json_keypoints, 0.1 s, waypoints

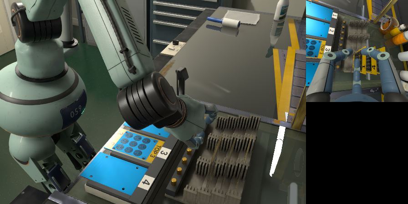R 527 -143 1002, 23 72 -66, 93 -36 -6, 25, tips 0 -20 147, 18 10 147, -18 10 146. Base. Camera 613 -677 1428, -29 77 -57, 93 36 1
{"arm": {"points": [498.9, -229.2, 1080.4, 506.1, -135.2, 1002.8, 548.0, -151.4, 1000.2], "thumb": [0.0, -20.4, 146.9], "index": [17.7, 10.2, 146.6], "middle": [-18.0, 10.3, 146.3]}, "base": [0.0, 0.0, 0.000]}

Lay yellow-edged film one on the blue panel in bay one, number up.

{"arm": {"points": [542.0, -222.0, 1092.1, 544.1, -144.3, 997.9, 588.3, -153.6, 1002.1], "thumb": [0.0, -21.5, 145.7], "index": [17.4, 10.3, 146.5], "middle": [-16.7, 10.9, 145.6]}, "base": [-0.1, -0.1, 0.000]}
